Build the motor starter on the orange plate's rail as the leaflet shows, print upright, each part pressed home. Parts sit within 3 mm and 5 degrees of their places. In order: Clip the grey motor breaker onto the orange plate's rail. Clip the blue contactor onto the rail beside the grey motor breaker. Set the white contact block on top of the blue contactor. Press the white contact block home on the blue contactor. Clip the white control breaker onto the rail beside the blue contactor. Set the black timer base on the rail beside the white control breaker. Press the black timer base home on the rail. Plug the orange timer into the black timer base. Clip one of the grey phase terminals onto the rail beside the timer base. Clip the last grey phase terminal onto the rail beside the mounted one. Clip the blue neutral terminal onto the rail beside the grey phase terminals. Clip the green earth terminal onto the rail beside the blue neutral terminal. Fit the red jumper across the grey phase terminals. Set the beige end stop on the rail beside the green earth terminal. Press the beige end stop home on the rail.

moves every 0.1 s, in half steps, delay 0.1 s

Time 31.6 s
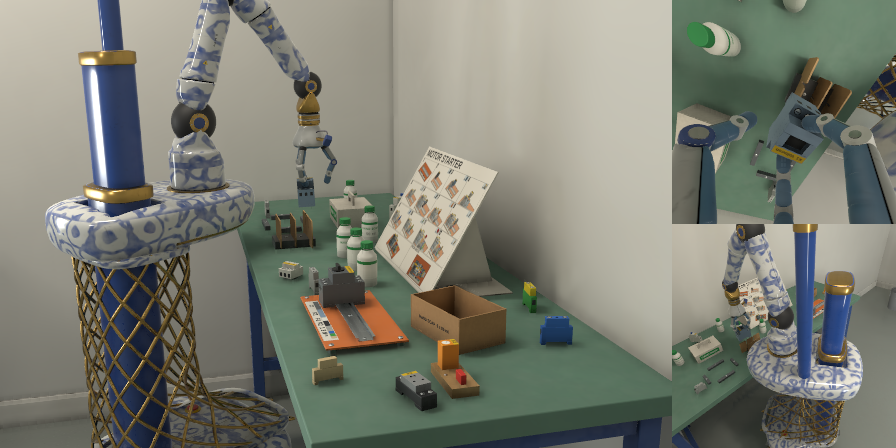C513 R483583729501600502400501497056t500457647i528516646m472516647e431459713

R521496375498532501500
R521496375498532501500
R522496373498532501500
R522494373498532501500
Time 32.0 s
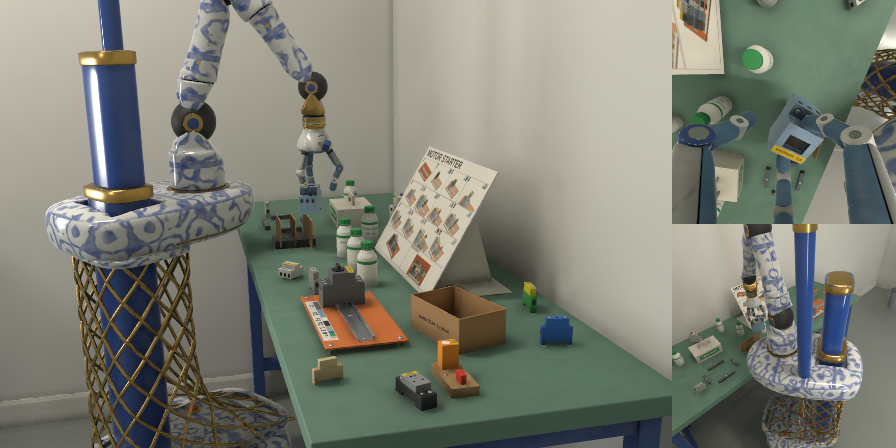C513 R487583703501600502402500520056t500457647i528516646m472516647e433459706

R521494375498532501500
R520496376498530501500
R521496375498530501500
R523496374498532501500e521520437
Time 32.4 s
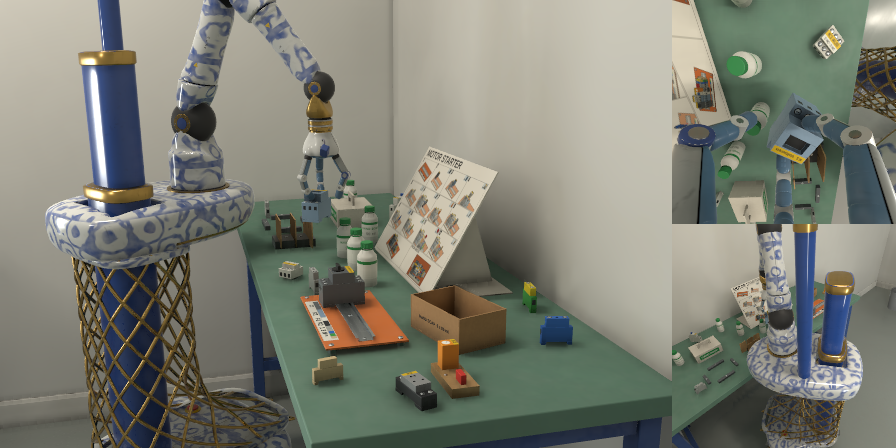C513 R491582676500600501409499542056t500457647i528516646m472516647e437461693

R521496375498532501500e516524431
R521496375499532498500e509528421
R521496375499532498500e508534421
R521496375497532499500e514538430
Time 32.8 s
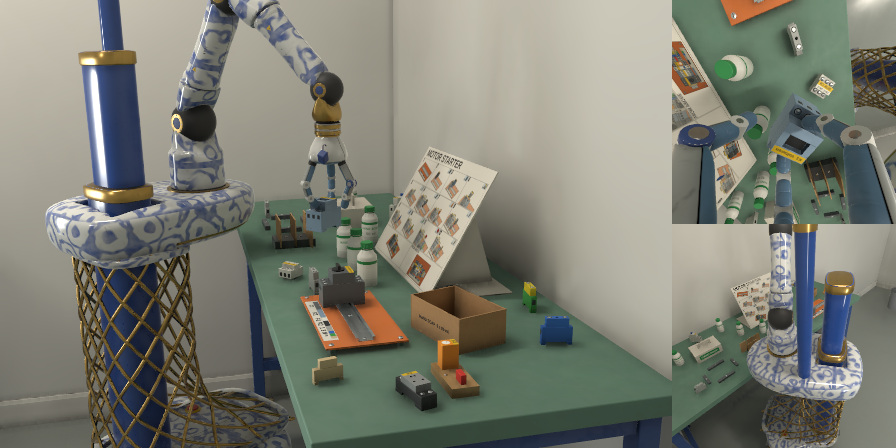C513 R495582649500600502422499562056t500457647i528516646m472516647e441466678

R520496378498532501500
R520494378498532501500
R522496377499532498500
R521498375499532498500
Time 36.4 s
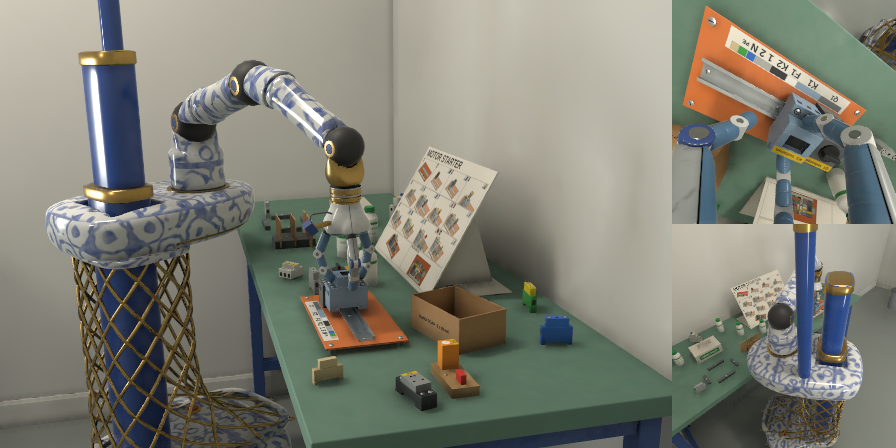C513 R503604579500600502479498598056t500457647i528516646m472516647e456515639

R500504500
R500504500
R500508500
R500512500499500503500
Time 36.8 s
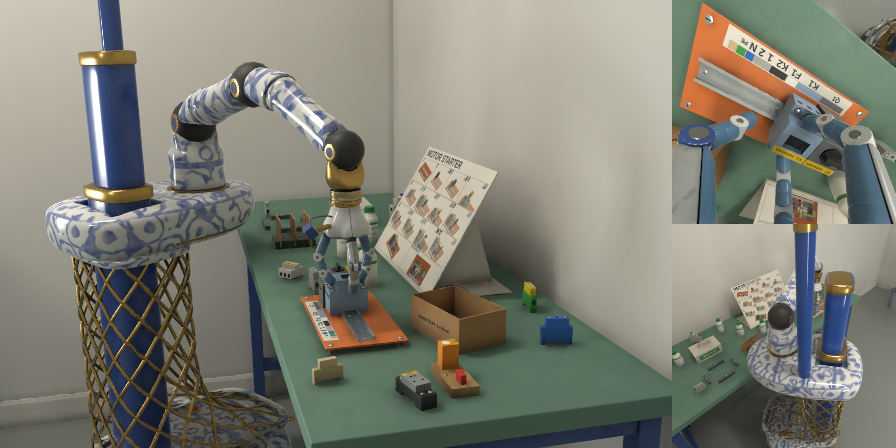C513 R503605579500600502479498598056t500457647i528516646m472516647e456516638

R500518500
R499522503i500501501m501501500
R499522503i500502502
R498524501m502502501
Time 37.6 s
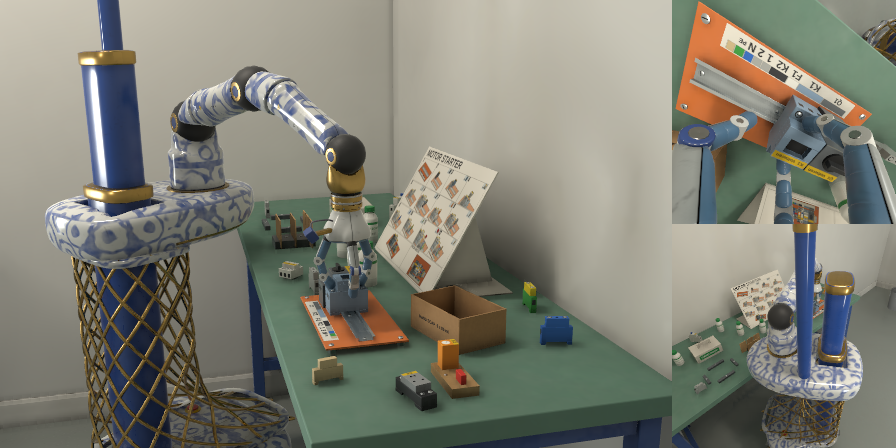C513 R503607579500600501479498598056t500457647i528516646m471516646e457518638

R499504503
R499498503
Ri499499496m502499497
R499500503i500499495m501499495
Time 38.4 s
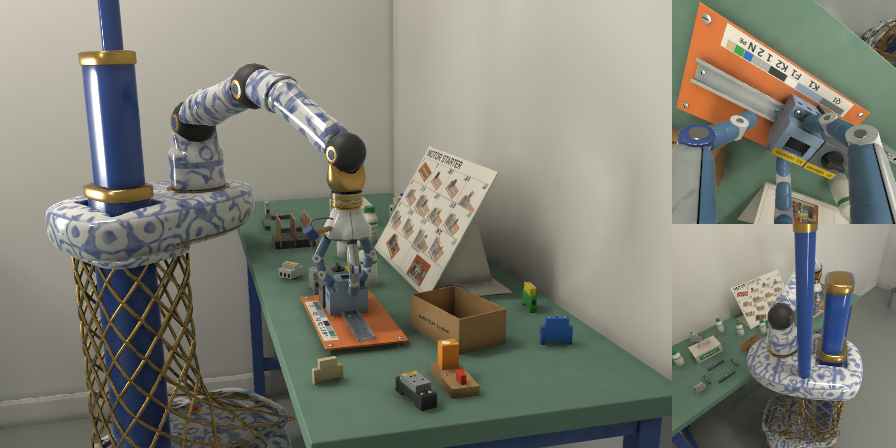C513 R503607579499600501479499598058t500457647i530516645m470516645e456516639

Ri497501505m507499504
Ri492499504m511497504
Ri492499502m509497502
Ri498499498m502499498
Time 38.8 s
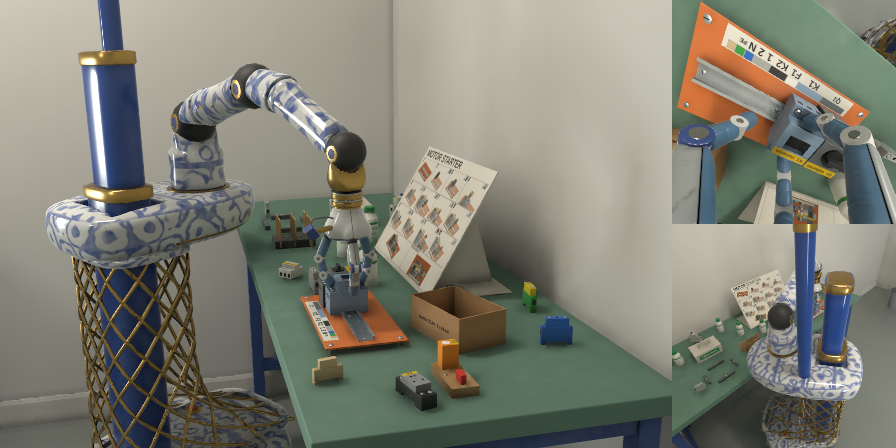C513 R504606579499600501479499598056t500457647i529516648m472516648e457516639

Ri501500496m499501496
Rt500498500i502501496m498502496
Rt500499500
Rt500501500
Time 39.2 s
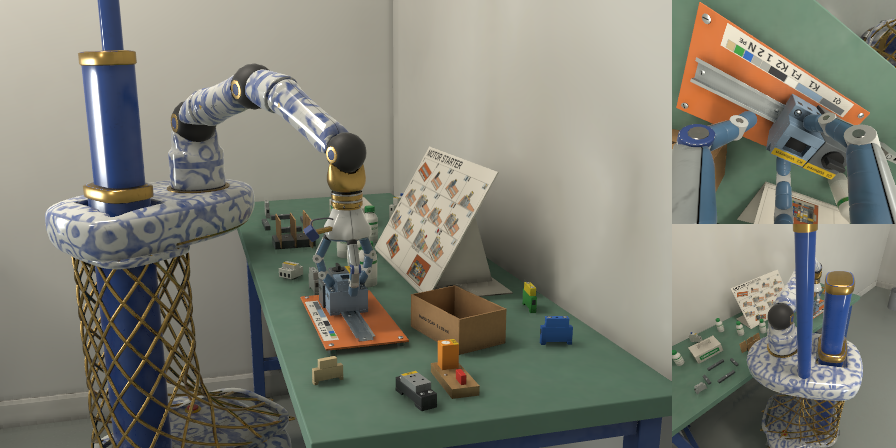C513 R503607579499600501479498598059t500456647i530516645m470517645e456517638

R500500500t500502500
hold
R500496500
R500476500
R497456504500504500500
R490446520500520500500
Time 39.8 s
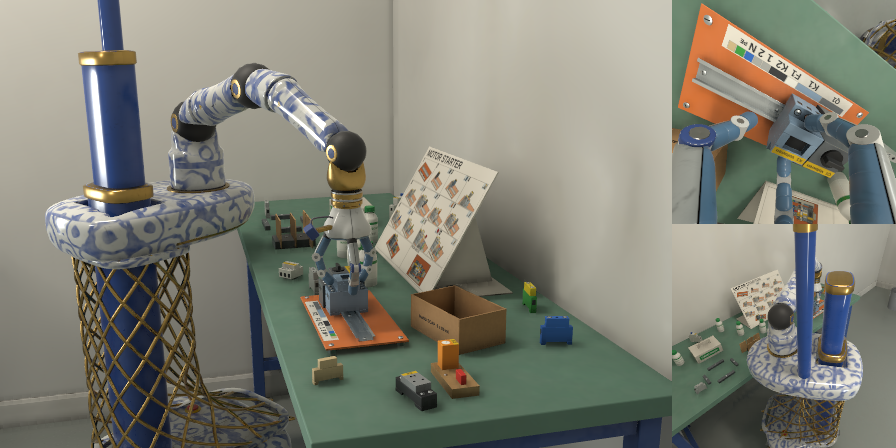C513 R503605579499600501479498598059t500458647i531517644m470517644e456516639

R481450540500538500500i504503501m496502501
R472466557498556501500i504503502m495503502
R465484571499568503500i504503502
R461494578501574502500i502502501m497502501
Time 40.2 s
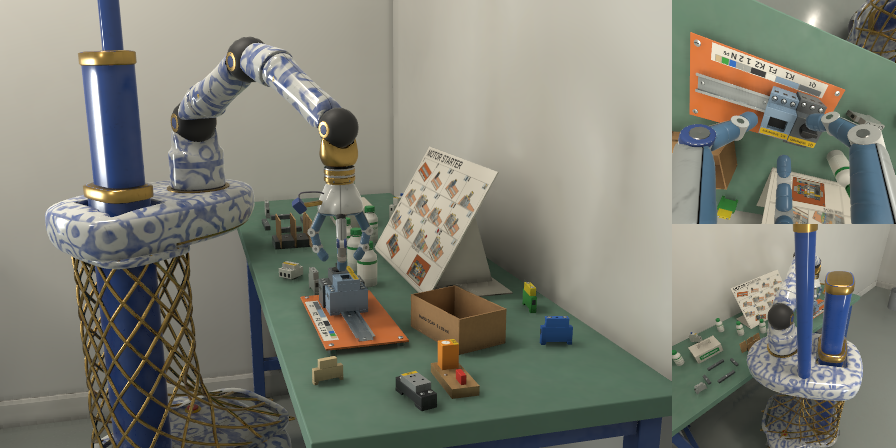C513 R500595587500600501505499600063t500458647i533518645m467519645e454500645

R462498579501574502500
R461502578501574502500i501501500
R462508579501576502500
R462516579501576502500
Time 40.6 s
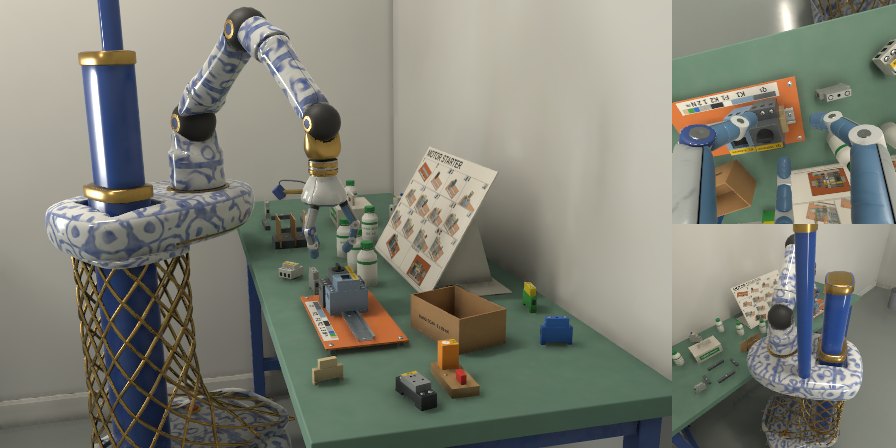C513 R493595601500600500550500586066t500458647i535520646m465520646e452485656

R461520578501574502500
R461524578501574502500
R461526578501576502500
R461526578501576502500
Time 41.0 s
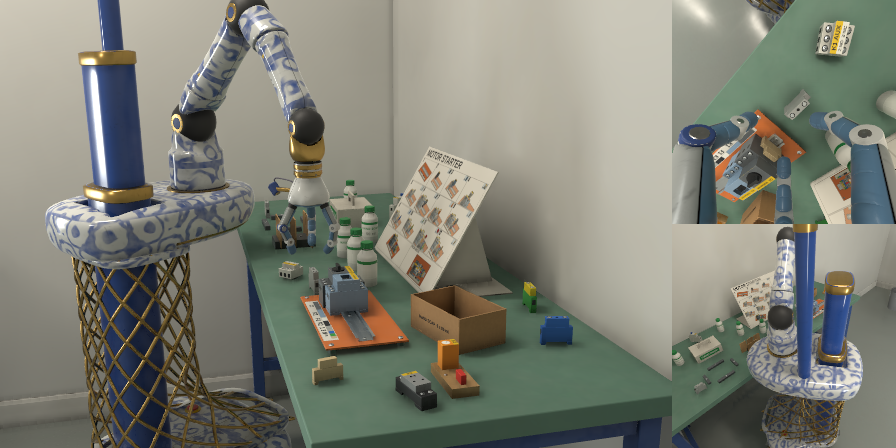C513 R484599620500600500591500540067t500458647i536520646m464521646e452478667

R461524578501574502500
R461524578501574502500
R463526577501574502500
R468524568500566500500
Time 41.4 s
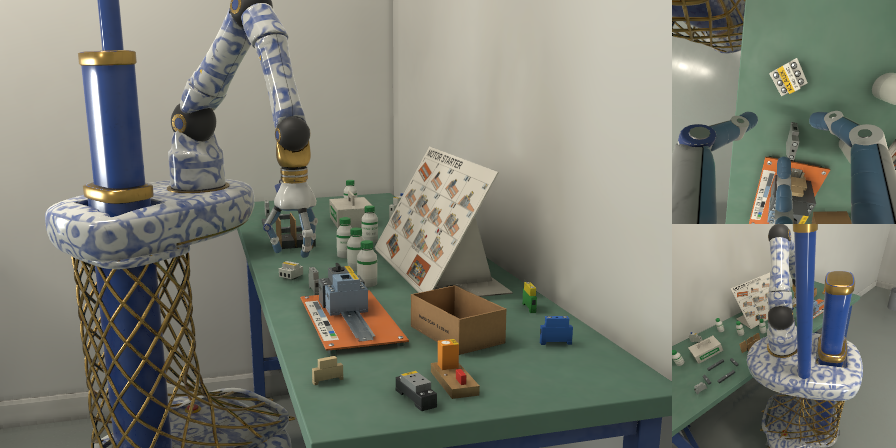C513 R475605637500600500599500486067t500458647i536520646m464521646e453474675

R472518557500556500500
R476514544500544500500
R482512533501532502500
R491506519501516502500
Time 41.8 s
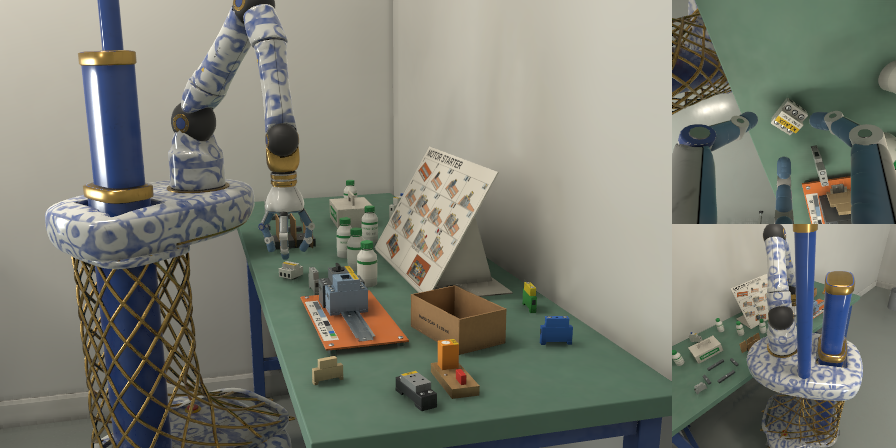C513 R469609649501600499584499446067t500458647i536520646m464521646e454473680

hold
hold
R500500500500500500500
R500500500
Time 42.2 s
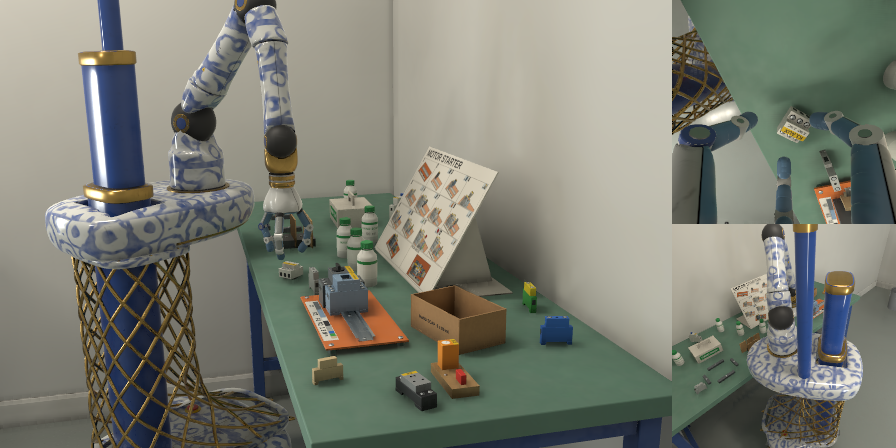C513 R468610652500600500580500440067t500458647i536520646m464521646e455473681

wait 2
R502514499501500497500
R501532497
R500542496
R500542500
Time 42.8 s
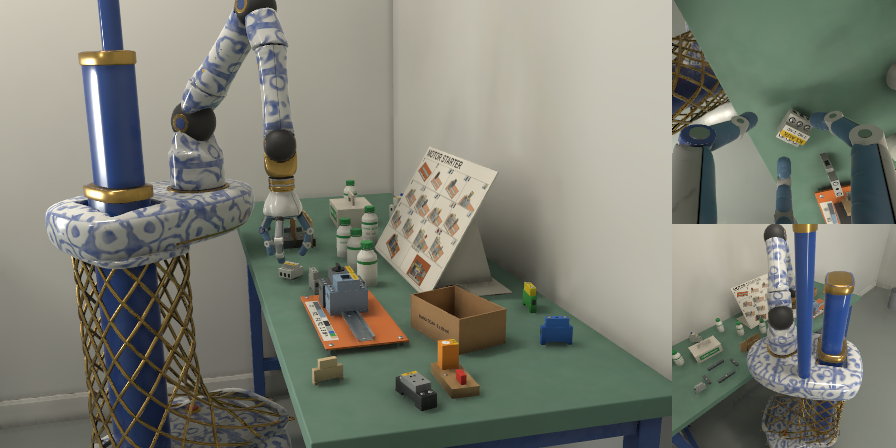C513 R468612651501600500580499439067t500458647i536520646m464521646e456475677

R501534502
R500522500
hold
R500502500
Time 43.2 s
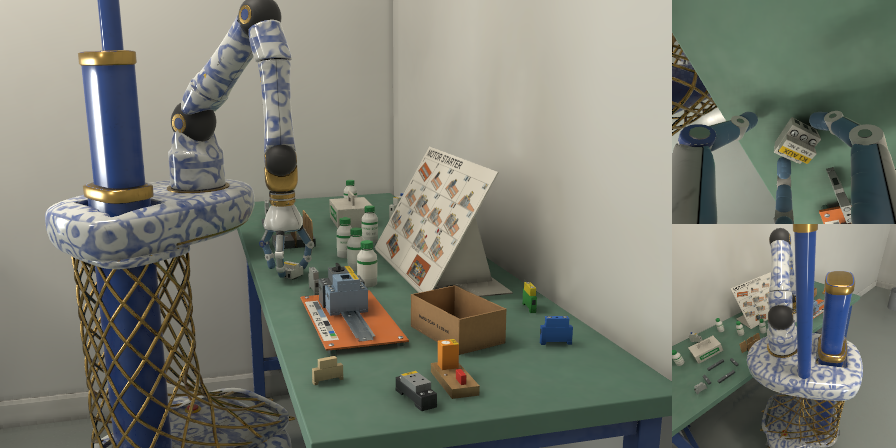C513 R468621651501600500580500439067t500458647i536520646m464521646e458480671

hold
hold
hold
Rt500519500i492496501m508495501
hold
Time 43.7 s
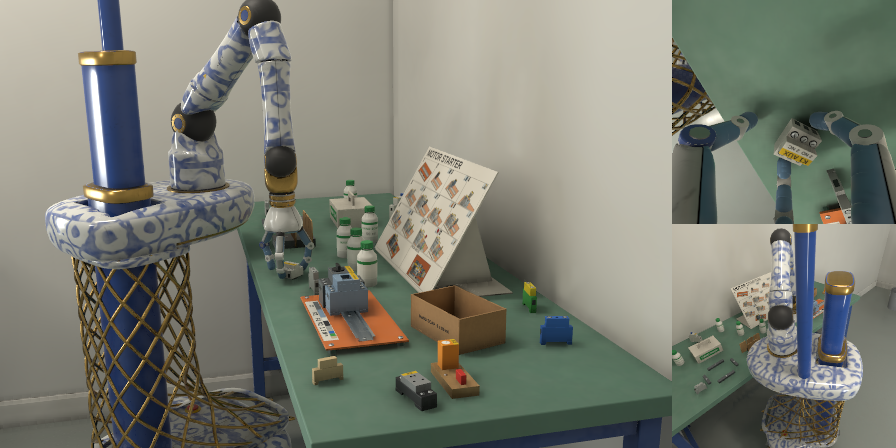C513 R468621651501600500580499439067t500458647i536520646m464521646e458480670

Rm507496500
hold
hold
Ri497498499m503499499
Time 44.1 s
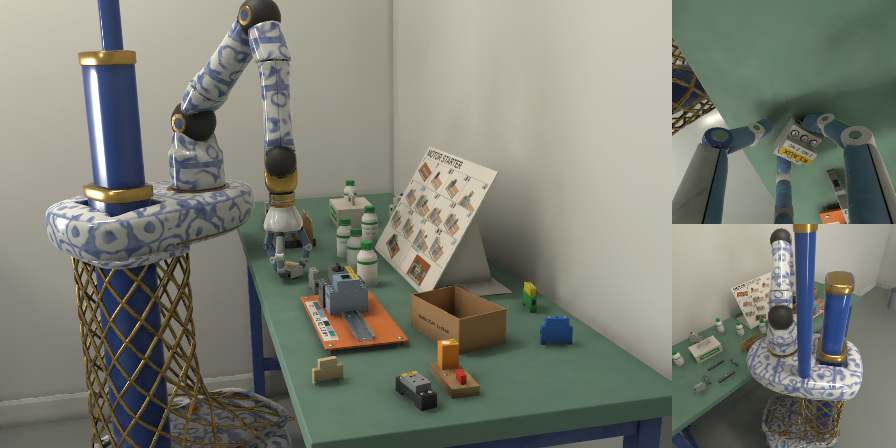C513 R468621651501600500580499439044t500477647i529517647m471516647e458480670

Ri495497498m504499499
Ri494497497m505499499
Ri494497497
Ri494499498m506498499
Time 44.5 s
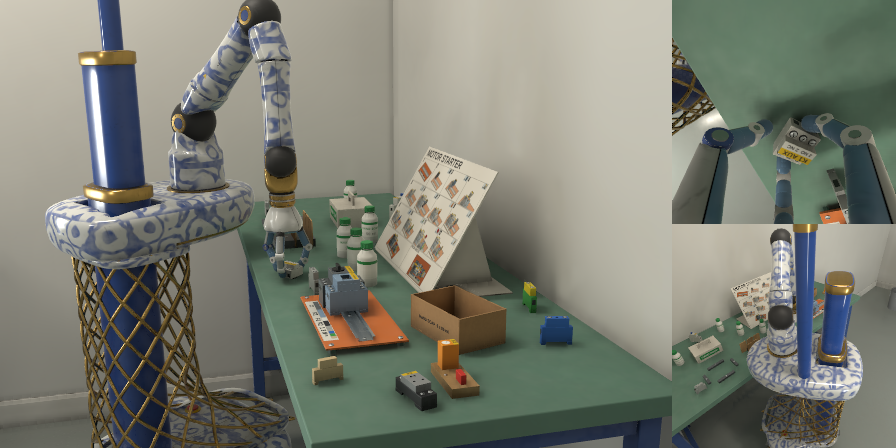C513 R468621651501600500580499439043t500477647i528515646m471516647e458480670

hold
hold
R502476499500498500500
R504454494500494500500
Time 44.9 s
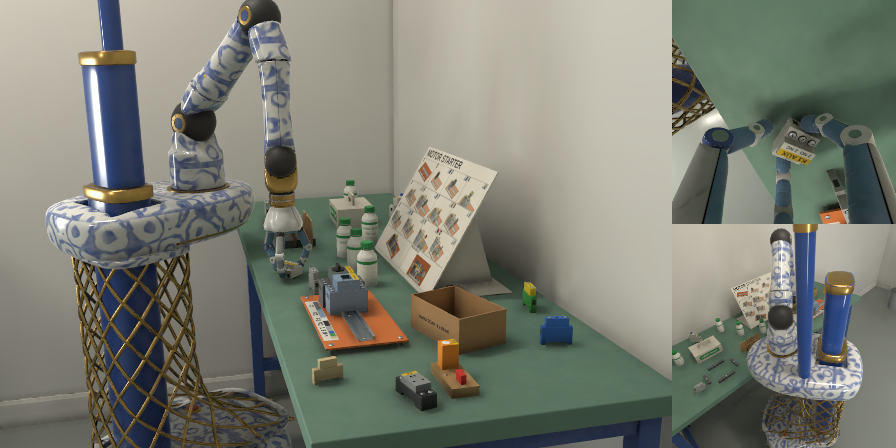C513 R468621651501600500580499440042t500477647i527514645m471516647e458480670

R511440477500478500500
R523434454500458500500
R531434435500440500500
R536442426500430500500e484492494
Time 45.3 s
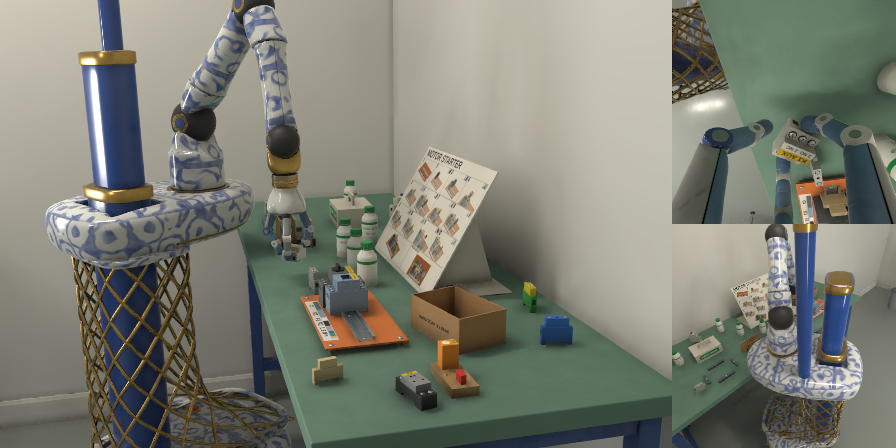C513 R472607644501600500591499458042t500477647i527514645m471515647e454474678

R538456421500428500500e492504477
R540466420499426498500e497512466
R538472421501426497500e498518459
R539474422499426498500e497522455
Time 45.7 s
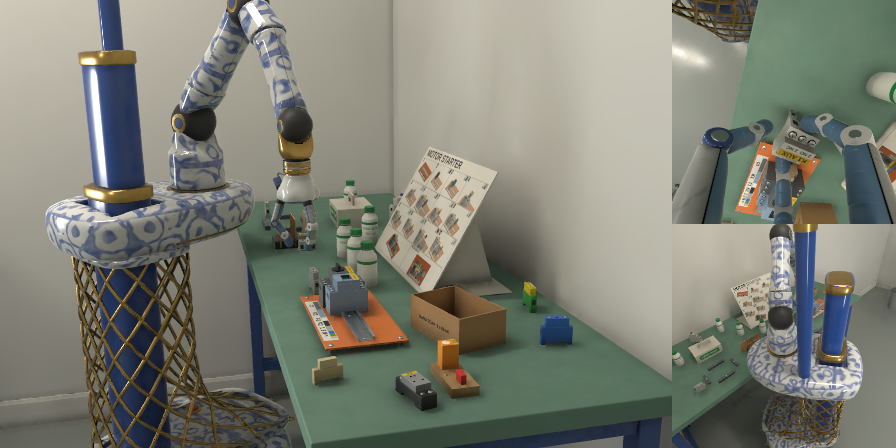C513 R480598628501600501599499512042t500477647i527514645m471515647e452474674

R541476422499428498500e496526453
R541474422499428498500e498528453
R539478422499426498500e500534452
R538482421498426496500e501540449
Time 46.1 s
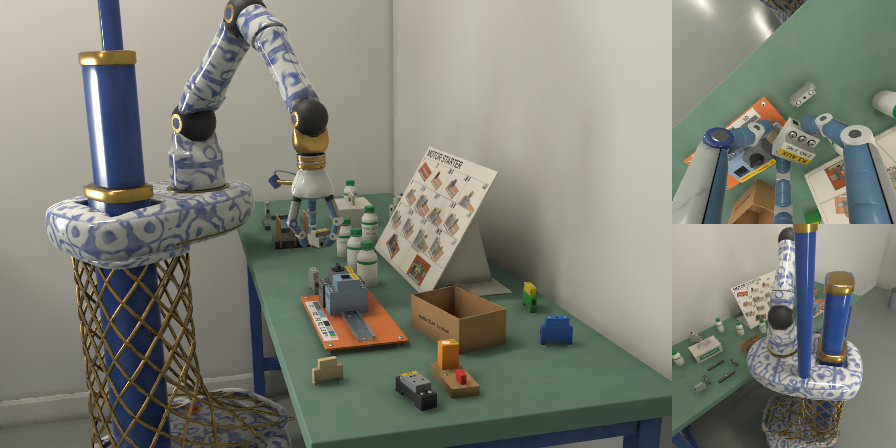C513 R488593611500600502579499561042t500477647i527514645m471515647e451479664

R538488421500426496500e503548446
R538494421500426496500e504556443
R541498422498426496500
R539500422498428496500
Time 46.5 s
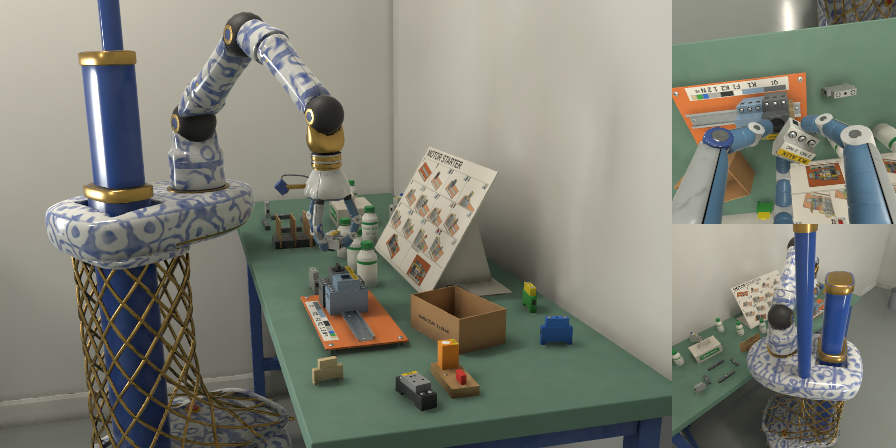C513 R496591594501600503535497594042t500477647i527514645m471515647e452490652

R536504430498436496500
R529510440498446496500
R522520457498460496500
R515528471499472498500
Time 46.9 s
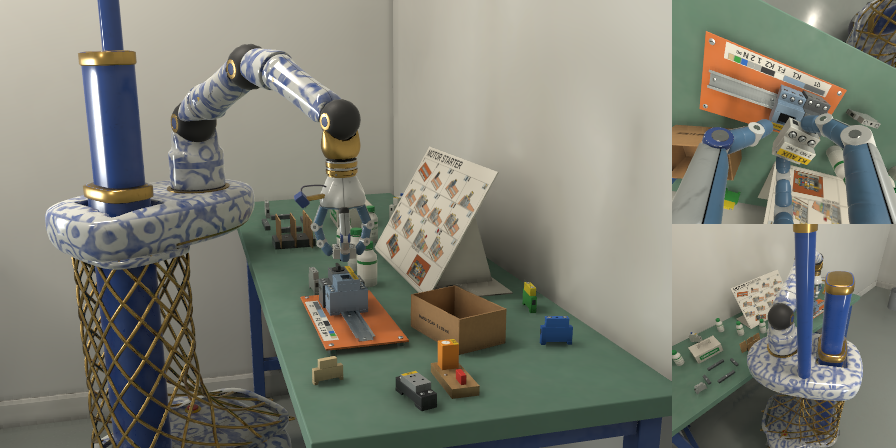C513 R502592580501600503491497600042t500477647i527514645m471515647e454506641

R508520485499486498500
hold
hold
hold
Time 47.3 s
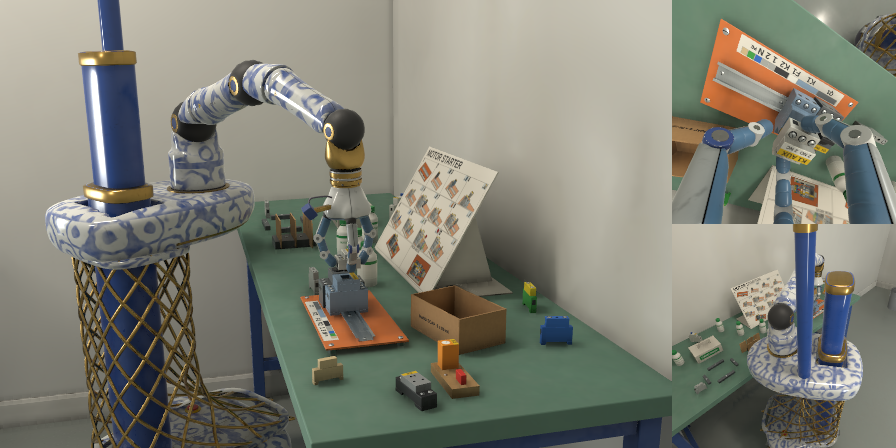C513 R504595577501600503482497598042t500477647i527514645m471515647e455515639

hold
hold
R497508508499500498500
R495518513
R494520511
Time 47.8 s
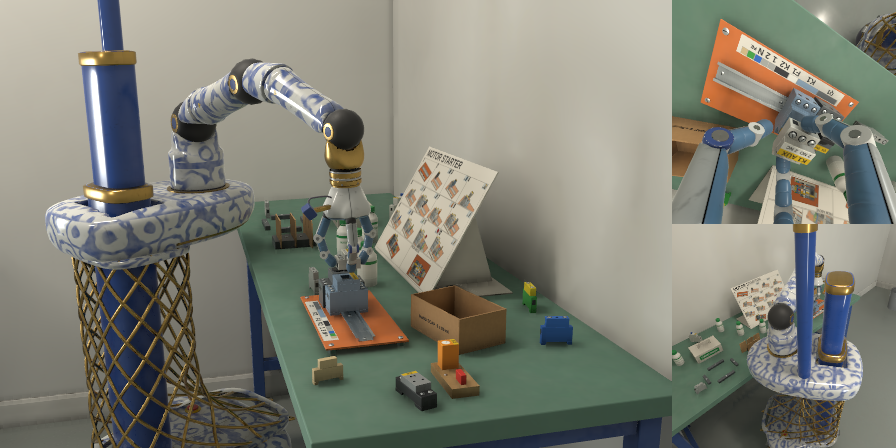C513 R504596578502600503482498598042t500477647i527514645m471515647e455513639

R498516505
R499512503
R499510503502498499500
R500508500
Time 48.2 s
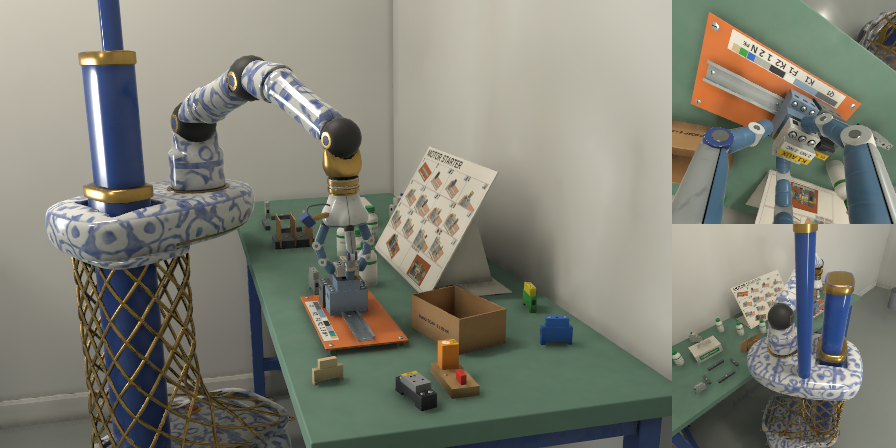C513 R503600579502600503482498598042t500477647i527514645m471515647e455512639

R500508500
hold
hold
hold
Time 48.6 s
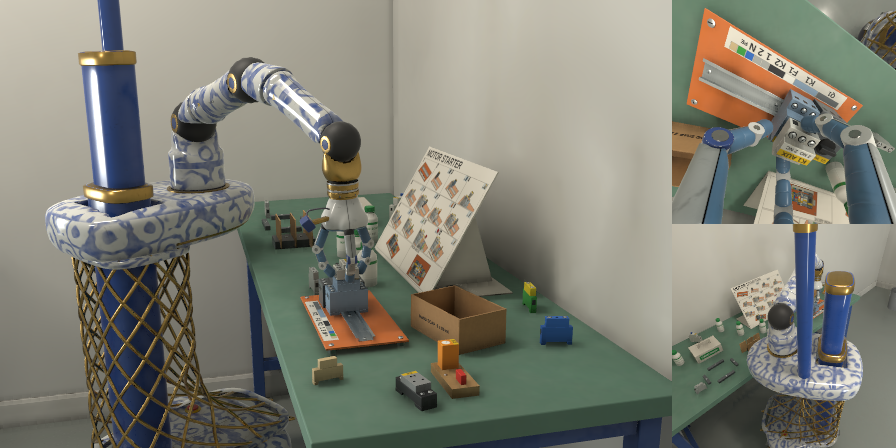C513 R503601579503600503482497598042t500477647i527514645m471515647e455513639

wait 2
Ri515508499m490506500
Ri518511499m484509499
Ri518511498m480511498
R500500500i505504500m494504499
Ri496498501m504499500
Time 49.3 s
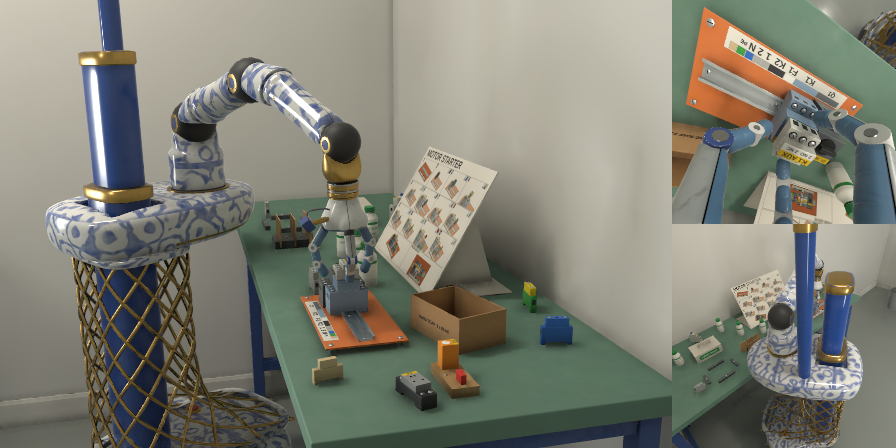C513 R503602580503600504482497598059t500477647i540521645m462521647e455513639

Ri492496502m509496501
hold
hold
hold
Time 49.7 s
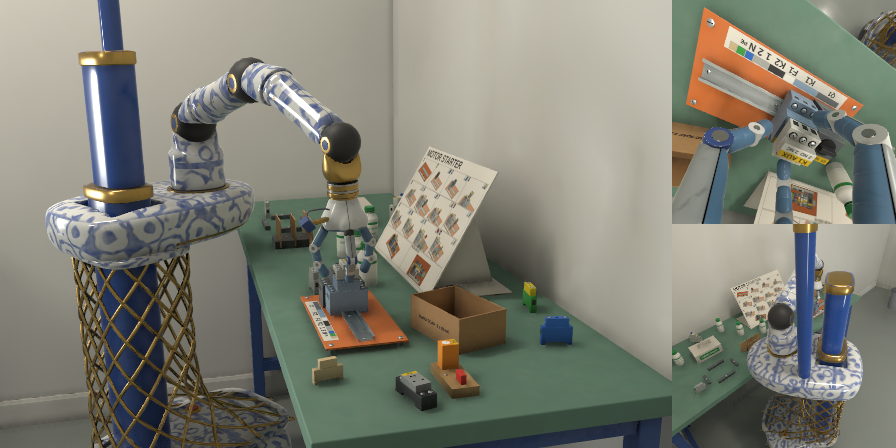C513 R503602580503600503482497598057t500477647i538521646m462521646e455513639

hold
R500478500
R501458502
R498452514498500501500
R496460529496498502500
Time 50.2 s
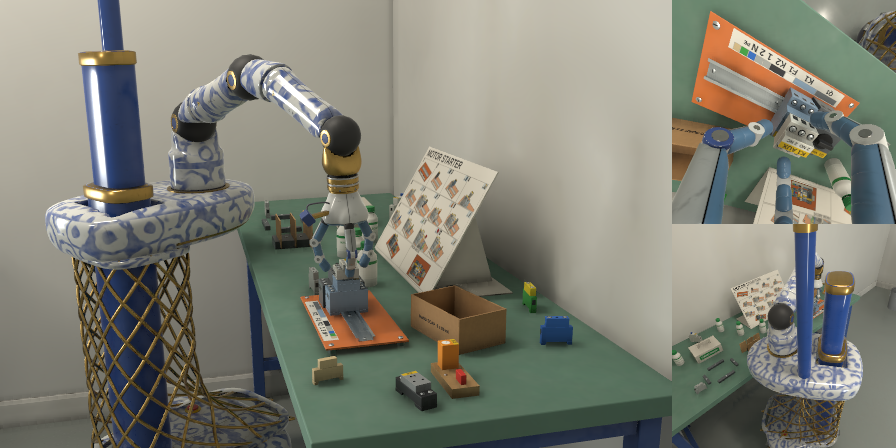C513 R503597580503600503482497598055t500477647i536521646m464520647e454511639

R493476541493498503500
R492494545494498505500
R495506533
R498512514
